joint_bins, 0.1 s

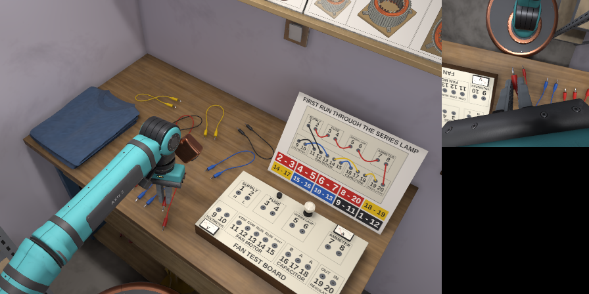R joints 27 -28 117 -3 100 -21, 297 -137 178, -17 2 -99, 12 99 0, 10. Camera -350 -359 1153, 66 6 -75, 9 -100 -1

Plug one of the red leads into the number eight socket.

129 124 123 131 128 127 0
